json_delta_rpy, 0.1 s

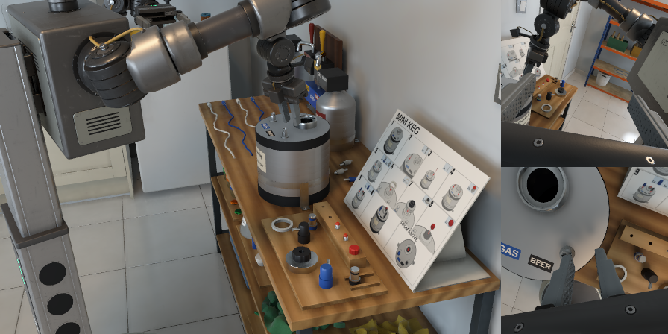R 552 -124 267, 26 8 -96, 28 -96 0, 26. L 376 231 486, -4 -99 -11, -100 3 7, 110. Camera -233 -1286 833, 44 78 -45, 86 -51 -5

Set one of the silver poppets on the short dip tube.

{"right": {"position": {"x": -1.0, "y": -24.0, "z": -9.8}, "rotation": {"roll": -0.3, "pitch": -1.8, "yaw": -2.6}, "grip": 0.26}}
